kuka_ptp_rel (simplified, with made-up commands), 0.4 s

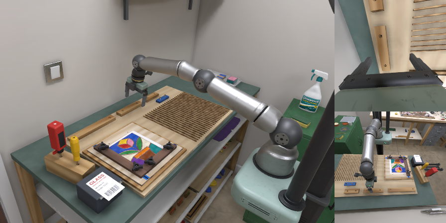R joints 1 70 7 28 -7 75 92, 800 12 97, 12 0 -99, -99 -1 -12, 110. Torso joints 588. Base. Camera -20 929 762, 47 -72 -51, -80 -59 8

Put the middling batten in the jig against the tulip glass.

PTP_REL {A1 -0.04, A2 0.71, A3 -0.08, A4 0.14, A5 0.03, A6 -0.84, A7 0.03}
